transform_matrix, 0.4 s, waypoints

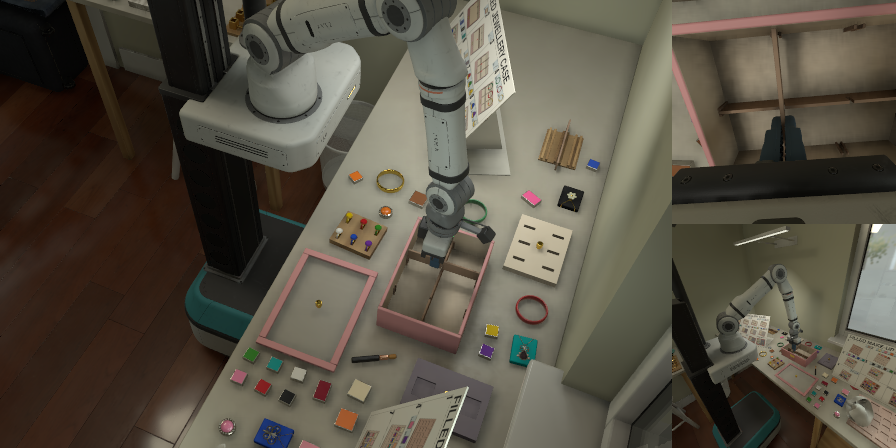R 475 -157 54, 0 -1 -100, 0 -100 1, 3. Base. Camera 608 -993 1279, -24 55 -80, 92 39 0
matrix: 1.000 0.004 -0.004 0.475 0.004 -1.000 -0.010 -0.157 -0.004 0.010 -1.000 0.054; gripper: 0.003
base: 0.000 0.000 0.000

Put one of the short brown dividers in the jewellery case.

matrix: 1.000 0.005 -0.004 0.475 0.005 -1.000 -0.010 -0.157 -0.004 0.010 -1.000 0.052; gripper: 0.000
